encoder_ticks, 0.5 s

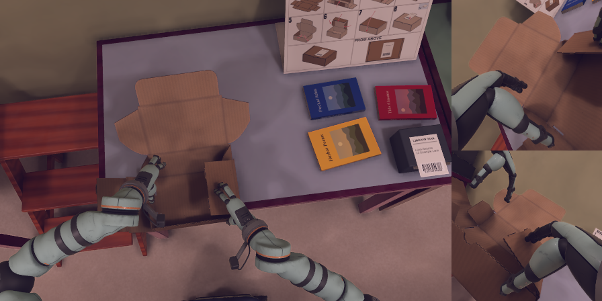R joints 29 31 -32 129 30 -71 66, 485 -46 92, 33 40 -85, 86 24 45, 81, tips 13 -8 104, 17 81 106, 4 90 105. L joints 66 52 -45 115 74 -96 81, 549 119 139, 6 0 -100, -96 28 -6, 81, tips 13 10 103, 18 -87 105, 3 -89 105. Torso joints 177. Base. Camera 310 -72 1084, 31 1 -95, -6 -100 -3
2383,2406,1679,3516,2386,1242,2801,81,13,-8,104,17,81,106,4,90,105,2797,2638,1534,3362,2886,954,2966,81,13,10,103,18,-87,105,3,-89,105,177,0,0,2048

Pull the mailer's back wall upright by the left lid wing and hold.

2383,2405,1678,3514,2388,1242,2801,81,13,-10,104,17,80,106,4,89,105,2726,2688,1641,3319,2937,1090,2997,81,13,11,103,18,-89,104,3,-89,105,177,0,0,2048
